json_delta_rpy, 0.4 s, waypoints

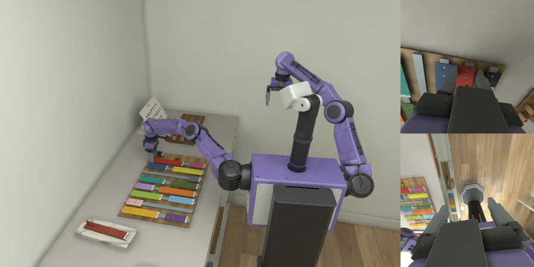R 489 30 1268, 0 0 -100, 0 -100 0, 94. L 499 671 881, 0 0 -100, 99 -11 0, 45. Base. Camera -972 280 1998, 84 7 -54, 9 -100 1

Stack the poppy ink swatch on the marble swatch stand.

{"right": {"position": {"x": -0.2, "y": -0.2, "z": 0.1}}, "left": {"position": {"x": -0.2, "y": 0.1, "z": -3.5}}}
